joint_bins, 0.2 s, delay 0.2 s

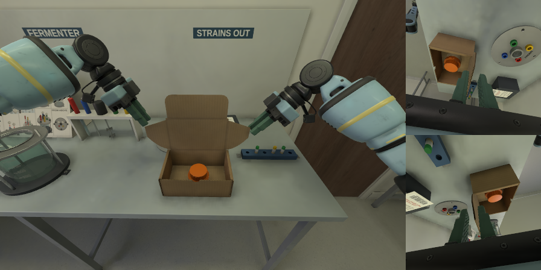R joints 110 32 -55 68 102 -91 -53, 635 -164 998, 1 63 -78, -100 3 1, 18. L joints 131 32 -87 61 117 -88 -59, 641 185 1027, 0 -46 -89, 100 -1 1, 18. Torso joints 359. Base. Head 0 36. Camera 218 0 1275, 81 0 -59, 0 -100 0

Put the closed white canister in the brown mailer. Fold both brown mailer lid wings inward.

124 126 127 130 125 132 129 31 124 128 128 132 126 133 129 31 128 128 128 128 128 128
